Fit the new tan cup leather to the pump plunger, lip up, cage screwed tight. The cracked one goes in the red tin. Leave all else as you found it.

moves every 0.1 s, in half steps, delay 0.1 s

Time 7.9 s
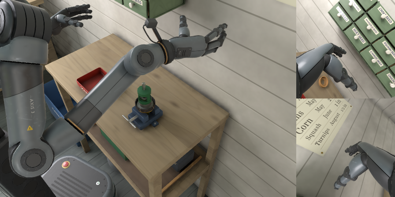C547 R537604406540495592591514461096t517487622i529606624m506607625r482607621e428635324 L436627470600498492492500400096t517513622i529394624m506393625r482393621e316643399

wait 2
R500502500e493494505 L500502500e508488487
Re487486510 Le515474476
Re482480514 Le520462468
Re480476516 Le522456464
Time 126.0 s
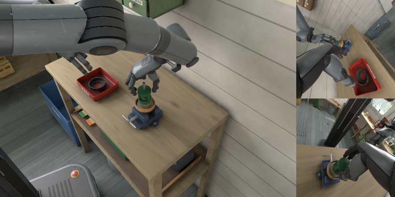C547 R492664405500600500400500497052t517512624i527581625m506581625r487540567e478569350 L430659436522594526425500566087t517505624i528402625m506402624r487460566e323609477

hold
R498502502
hold
hold
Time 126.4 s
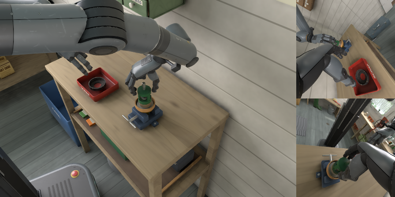C547 R492665405500600500400500497052t517512624i527581625m506581625r487540567e478569350 L430659436522594526425500566087t517505624i528402625m506402624r487460566e323609477

hold
Rt500505500i500495500m500495500
R500500502500502500500
R500500500500508500500t500505500i500495500m500495500
R500500500500516500500t500499500i500498500m500495500
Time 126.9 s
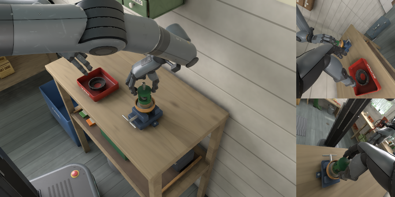C547 R492665405500600500400500498046t517515624i526578625m506577625r487540567e478569349 L430659436522594526425500566087t517505624i528402625m506402624r487460566e323609477

R500500500500542500500i500500499m500494500
R500500500500572500500t501506499i500496499m500497499
R500500498502592500500t502520497i499491499m500494498r500500497
R500498496502600500500t503531493i499486498m500489496e505472406
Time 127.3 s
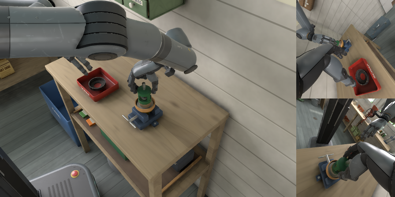C547 R492665405500600499407500536044t516514624i526576624m506574625r487540567e480567337 L430659437522594526425500566087t517505624i528402625m506402624r487460566e323609477

R499498496502604500500t504533491i499485497m500488495r500500497
R498498498500606500500t505533491i499482496m500485495r500500497
R496498500500606500500r500500497
R496498500502604500500t506532491r500500497
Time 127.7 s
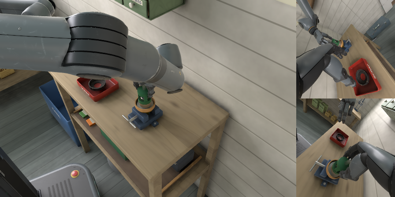C547 R493665405500600499458501591041t514517623i526576624m506574624r487541563e479561320 L430659436522594526425500566087t517505624i528402625m506402624r487460566e323610477

R496498501502604500500t507532491r500500497
R496498501500604500500
R496498503500604500500r500501497
R496498503500604498500e504498519
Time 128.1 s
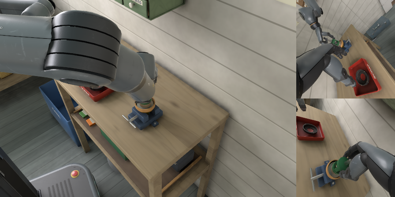C547 R493665405500600500533500594041t515517623i526575624m506573624r487541559e478556318 L430659436522594526425500566087t517505624i528402625m506402624r487460566e323610477

R496496503500604498500
R496498503500604500500r500501499
R495498505500598500500
R495498505498588500500
